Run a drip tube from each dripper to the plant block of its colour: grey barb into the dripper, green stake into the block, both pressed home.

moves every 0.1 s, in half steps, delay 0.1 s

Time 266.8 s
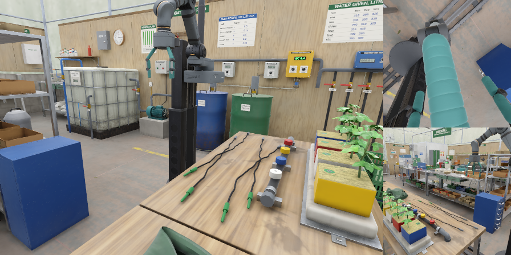C514 R468504507500600500453500412128e491405555

hold
B500498500
B500493500
B500486500
B499479500
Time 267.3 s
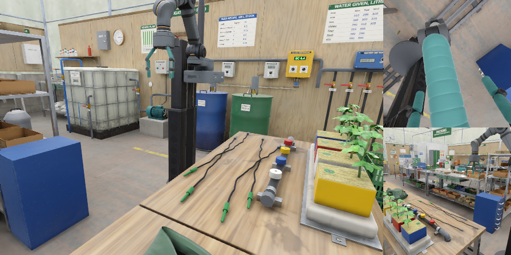C514 R468504506500600500453500412128e490405554

B499473500
B499466500
B499460500
B499454499
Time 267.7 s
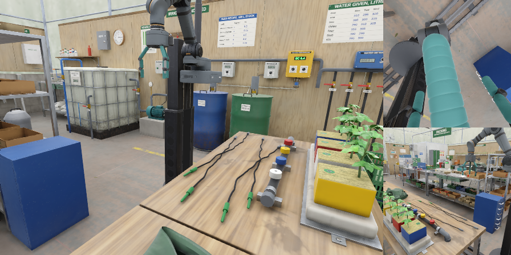C514 R461504495500600500453500412128e485405545

B499449499
B499444500
B498440500
B498436500
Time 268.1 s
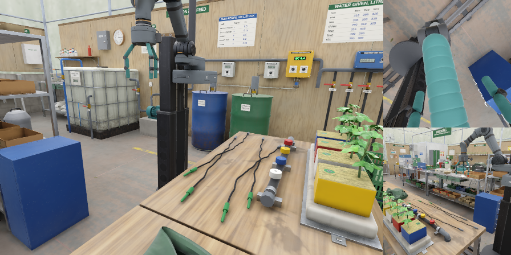C514 R450504475500600500453500412128e474405526

B499433499
B499430499
B498428499
B498427500
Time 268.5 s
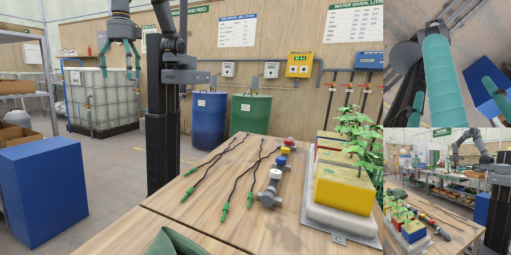C514 R435504450500600500453500412128e460405501

B499427500
B499427500
B498428499
B498429499
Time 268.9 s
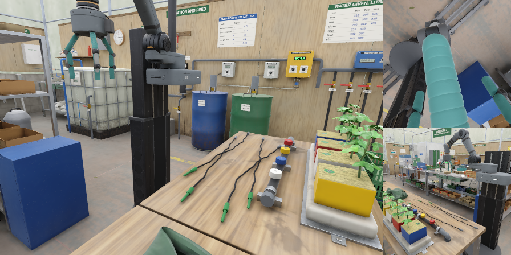C514 R420504423500600500453500412128e444405474

B499430500
B499433500
B499437499
B499442499
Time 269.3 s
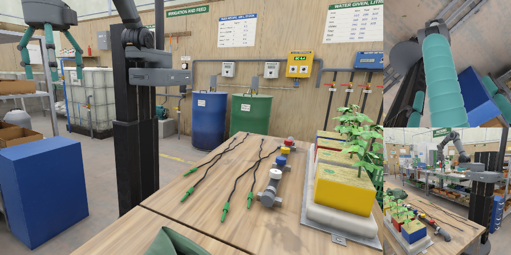C514 R404504397500600500452500412128e429405448

B499446500
B499451500
B499456500
B499462500
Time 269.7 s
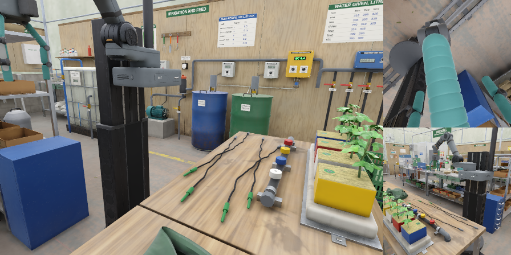C514 R393504377500600500452500412128e417405427

B499468500
B500474500
B500481500
B499488500
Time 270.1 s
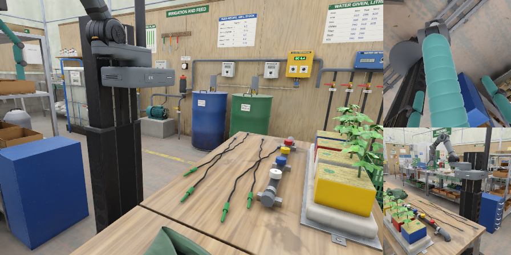C514 R386504366500600500452500412128e410405415

hold
hold
hold
hold
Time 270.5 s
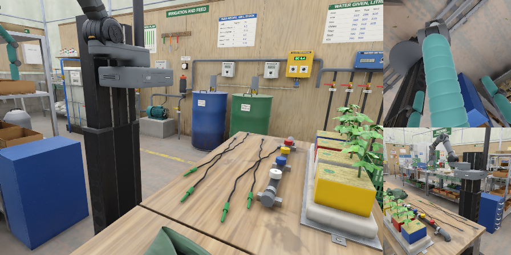C514 R385504365500600500452500412128e408405412

hold
hold
hold
hold
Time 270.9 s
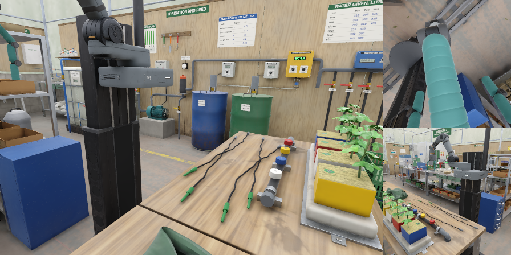C514 R385504364500600500452500412128e408405412

R519502506504510503460
R541504515509520504460
R573504524512524505460
R597506532513526507460
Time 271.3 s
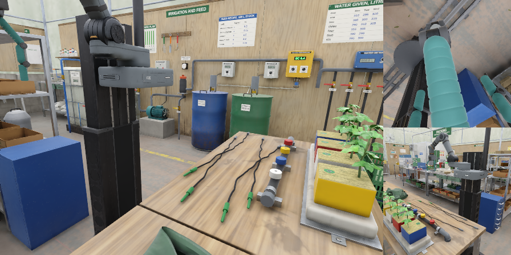C514 R391505366498600504444502417121e411404412

R608508535513528507460
R608510535513528504460
R605510534513528504460
R608510535513528504461
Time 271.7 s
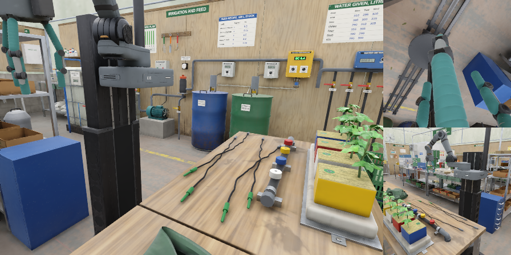C514 R414507374495599514428506431086e425402412

R608508535513528504500
R609508534513528504500
R608508535512528505500
R608508535512528505500
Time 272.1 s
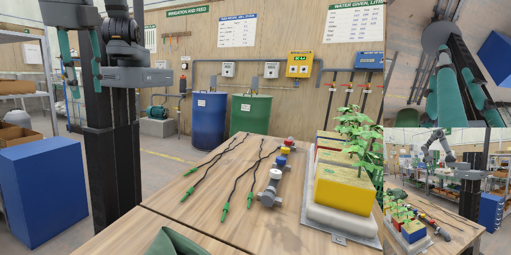C514 R437508381495597524415508448052e439402411

R608508535513528504500
R609508534513528504500
R608508532512528505500
R608510532512528505500
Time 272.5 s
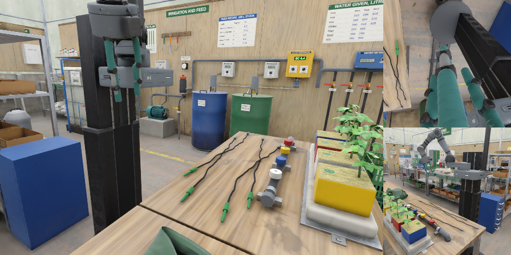C514 R460510389496594534406508468052e453403409

R607508533513528504500
R607508533513528504500
R607508533511528504500
R608508532511528504500
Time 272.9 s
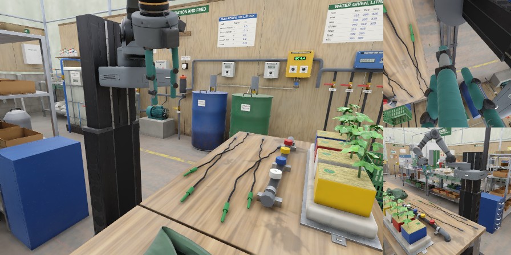C514 R484512396500590543401505489052e466407406

R608508532512528505500
R608510532512528505500
R608510532511528504500
R608508531511528504500
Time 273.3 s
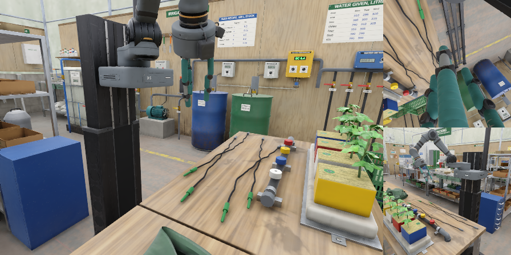C514 R507514403505586550400500509052e480411405

R608508531513528503500
R608508531511528504500
R608510531511530504500
R608514531511530504500
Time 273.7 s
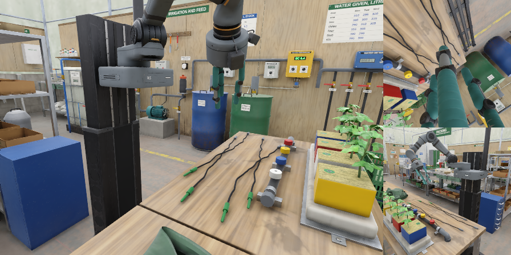C514 R530516410512582556405494529052e492418406

R607518529511530504500
R607522529511528504500
R606526527511528504500
R606530527511530504500
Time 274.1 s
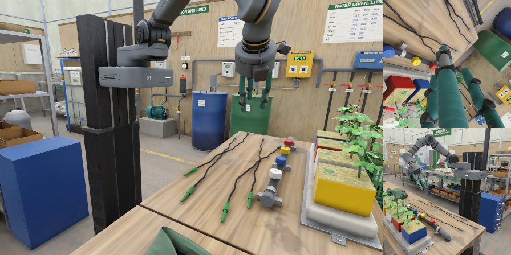C514 R553520417520578560413487547052e505426407

R603534526511530504500
R602536524511530504500
R602540524511530504500
R602540524511530504500
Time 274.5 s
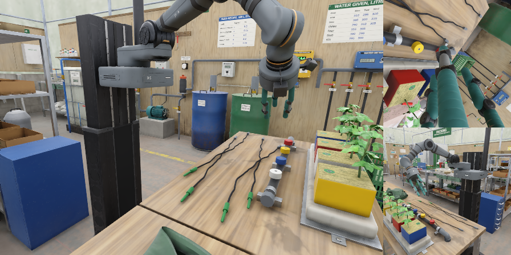C514 R575527424530573561425477563052e516437410

R599540523511530504500
R596538521511530504500
R582532516509530504500
R566526511509530504500
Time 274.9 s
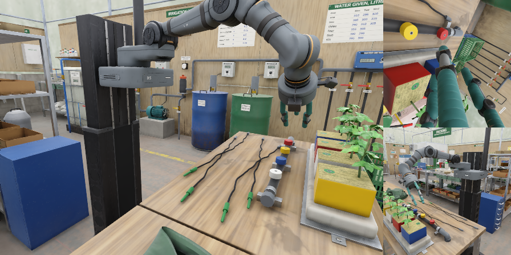C514 R596536430539569561441468574052e526452414

R546518506507524501500
R527510500504516500500
hold
R504500494
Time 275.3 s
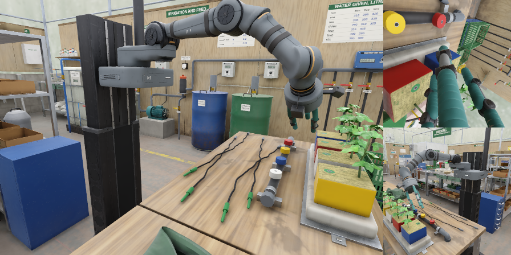C514 R604539432546567559453462580052e530458417

R501500497
hold
R498500501
R486496507
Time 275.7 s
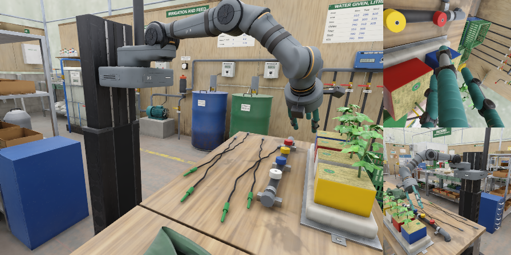C514 R604539431546567558453463580052e530458417

R468490516
R447482532
R430480547
R430486560
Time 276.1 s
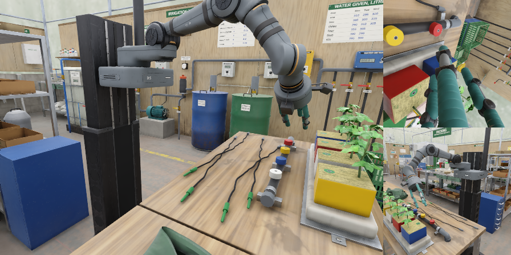C514 R596536436547567558453463580052e528448418

R445500568
R492528563
R533554548
R549574535
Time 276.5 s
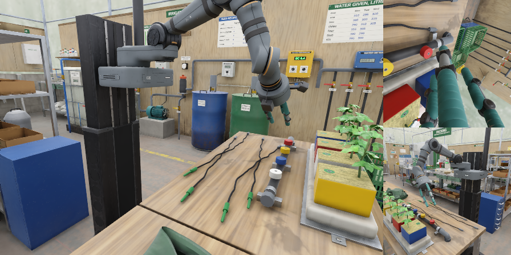C514 R589539449547567558453463580052e528438423

R544578525
R531568516
R520556512
R513540507
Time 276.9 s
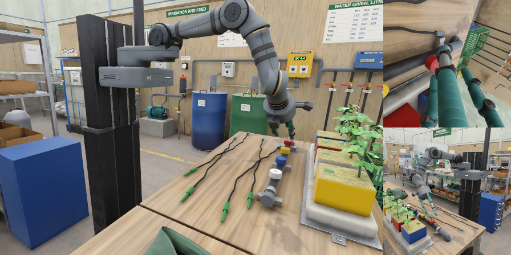C514 R597554454546567559453462580052e535454427

R508524503
R503516505
hold
hold
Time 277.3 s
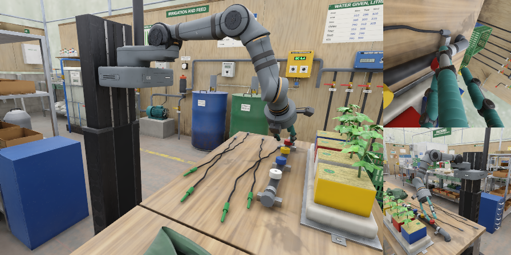C514 R599557453547567558453464581051e536459427

hold
R494494510502498504500
R489480514503498505500
R484478526
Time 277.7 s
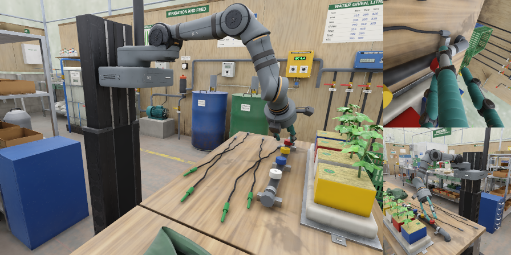C514 R599557454546567558453463580051e537458427

R478484536
R471502544
R467518550
R472528541
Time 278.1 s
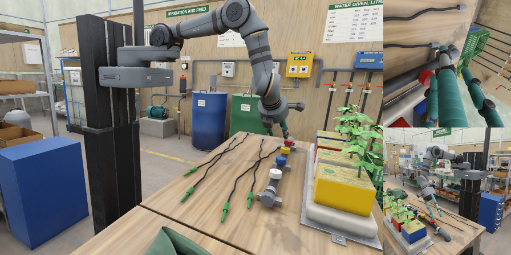C514 R594555462546567558454462580052e537453431

R479530529498496496500
R489520514486478480500
R497506504470456464500
R500500500458440449500
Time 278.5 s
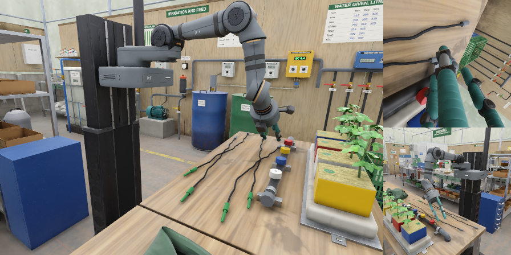C514 R590560468546567558442473577052e539455433

R500500500454430440500
R500500500450426438500
R500500500449426436500
R500500500449426434500
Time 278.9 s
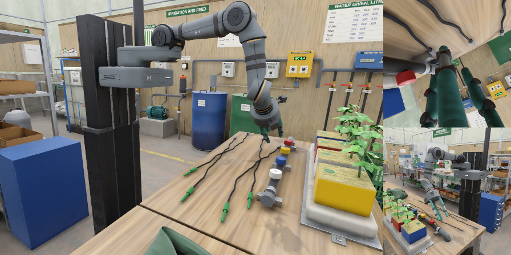C514 R590560468545567558411527537052e539455434

R500500500451426435500
R500500500453428439500e501500493
R500500500456434444500
R499500498462446452500
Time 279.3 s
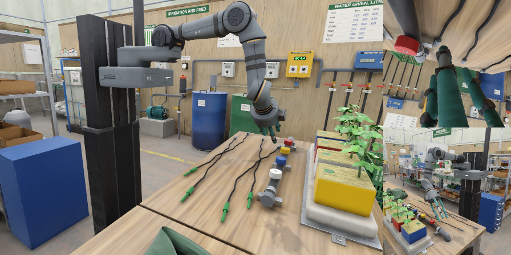C514 R590560468545567559432568474052e539455434

R500500500473460464500
R499500503486476480500
hold
hold
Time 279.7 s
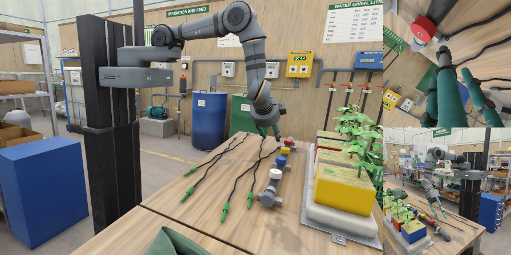C514 R590560468545567559458574448052e539455434

hold
R500500500500500500470
hold
hold
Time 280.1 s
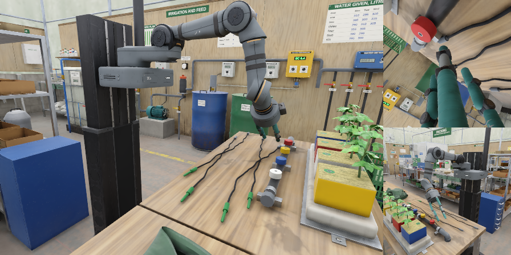C514 R590560468545567559458574448050e539455434

hold
hold
hold
R503502501
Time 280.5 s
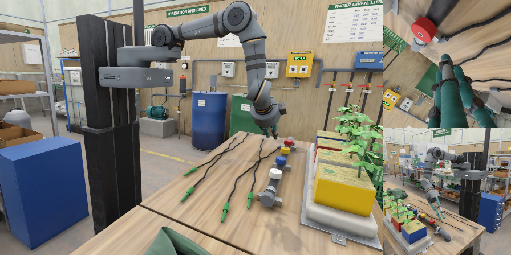C514 R590560467545567559458574448022e539455433

R513512500
R525522501
R533536503500502500500
R536542509499504498500
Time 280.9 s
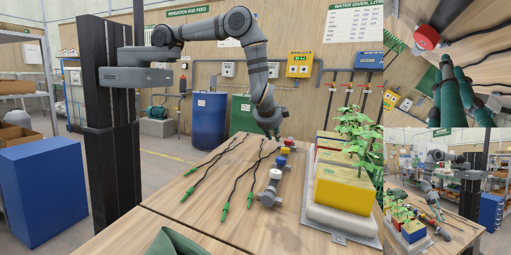C514 R594563468545567559458574448022e540458434

R529540512
R520532512
R513522507
R507514505499502498478
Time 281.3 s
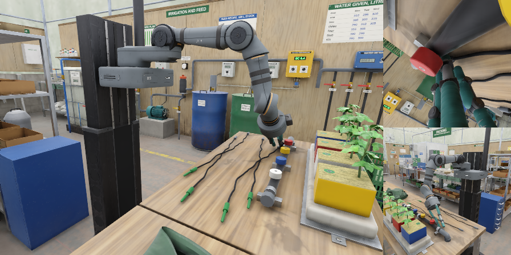C514 R599571470546567558458574448022e542468437

R504508503
R500506504
hold
R501506506
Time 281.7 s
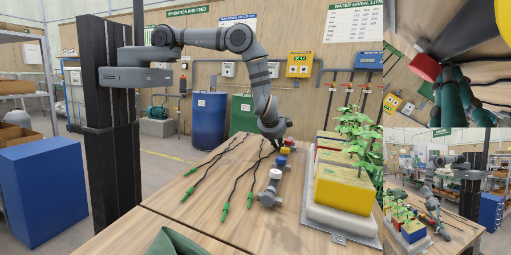C514 R600572470547567558458575448016e542470438

hold
hold
hold
hold
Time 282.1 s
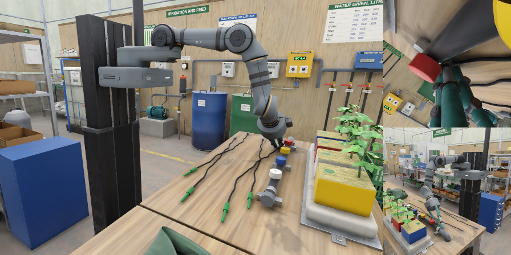C514 R600572470547567558458574448015e542470438

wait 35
R499484503489496505500
R495460496479492511500
R488428481471492515500
R477412467469490514500
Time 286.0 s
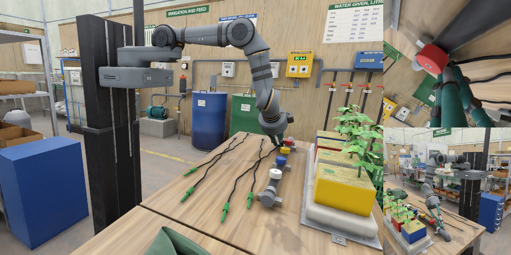C514 R599569469543573553457569442015e543462440

R469410453467490515500
R464422442468490516500
R458438431470492515500
R455454424468492516500
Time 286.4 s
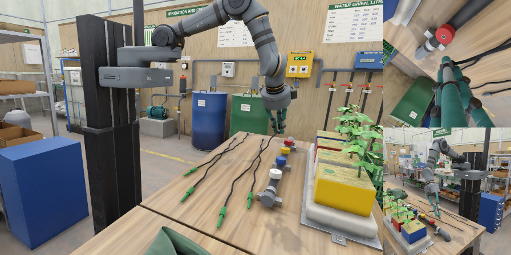C514 R594551460533587537455549425015e538438445

R451470422468490516500
R450482420468490516500
R449490418468492516500
R449490418466492517500
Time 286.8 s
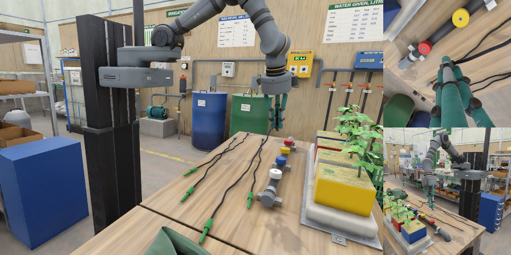C514 R584543444521596518457526414015e533428445

R449492418466492517500
R449492418466492517500
R448494421466492517500
R449494418465492515500
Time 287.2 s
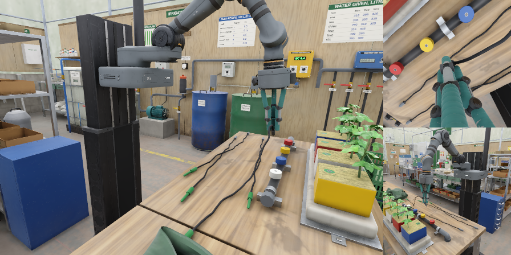C514 R574541427510599496461501408015e530424446

R452494419465492515500
R456494417465492515500
R464496415466492517500
R471498412466492517500
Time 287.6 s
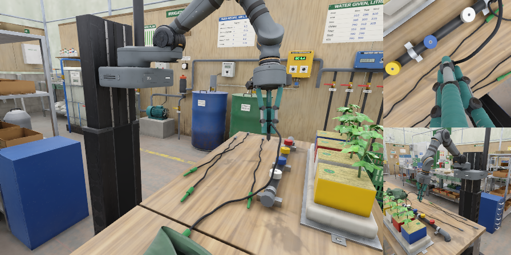C514 R564540410501596473468475409015e529424447

R486500411465490515500
R498504413465490515500
R506516432465492515500
R510528453466492513500
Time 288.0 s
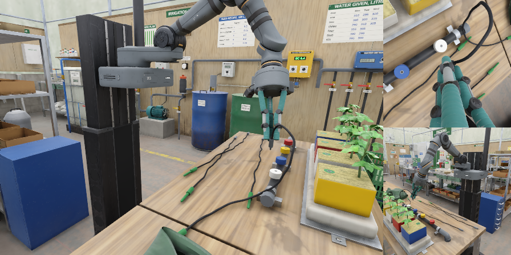C514 R560541392493587452478451415015e533430445

R507528474473492509500
R504520489481496507500
R500510496
R500504500
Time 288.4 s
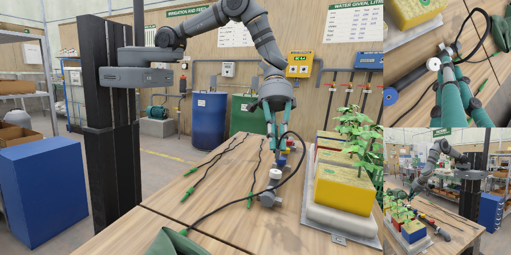C514 R562546386489576436486435425015e539442447

R500500500500498500500
hold
hold
hold
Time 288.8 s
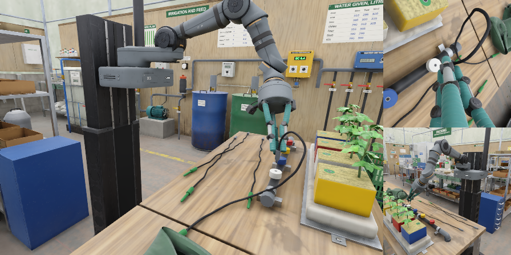C514 R562546386489575435487434426015e540442448

hold
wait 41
R501514502
R501526502498500501500
R501526502
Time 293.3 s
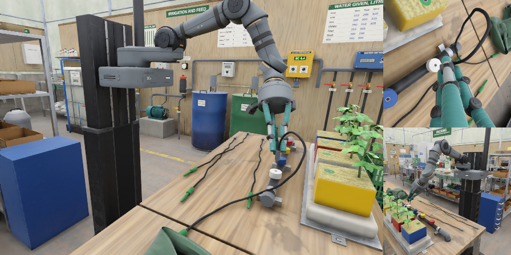C514 R562547386489575435487434426015e540443448

R504520503
R501516502
R500516500
R500518500
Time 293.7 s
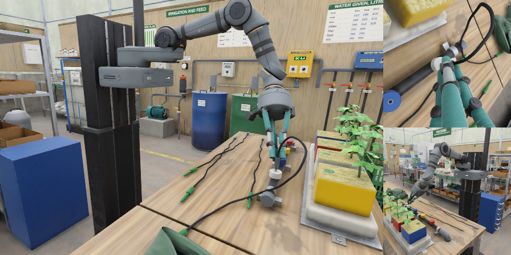C514 R562552386489574434487433427015e542448448

R500520500
R498522501
R498524501
R498526501
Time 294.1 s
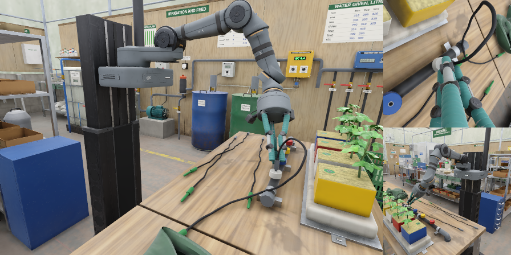C514 R562554386489573433487432428015e542450448

hold
hold
R498524501
hold
hold
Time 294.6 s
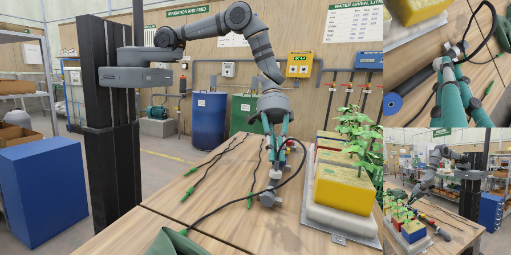C514 R562554386489573432487431429015e543451448

hold
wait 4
R498522501
R498524501
R498526501
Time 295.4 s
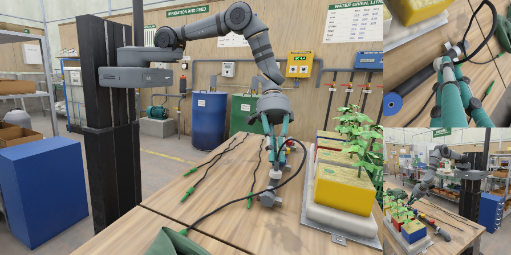C514 R562555386489573432487432428015e543451448

R498528501
R500530500
R498532501
hold
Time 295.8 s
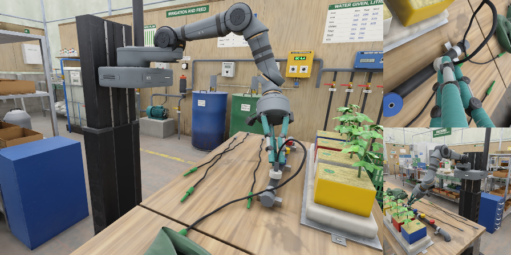C514 R562555386489572432487431429015e543452448

hold
hold
R499526498507500501500
hold
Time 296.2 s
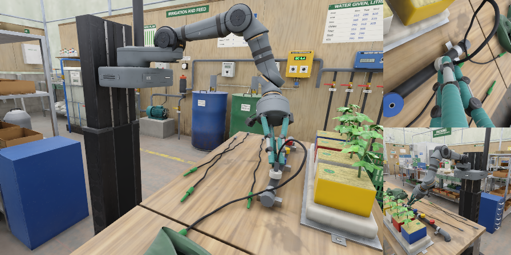C514 R562556386489572432487431429014e543453448

hold
hold
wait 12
R499516498
R499508498
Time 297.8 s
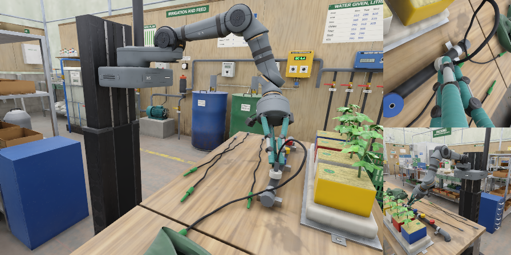C514 R562556386489572432487431429014e543453448

R499502498
R499498498
hold
R499498498500500500512
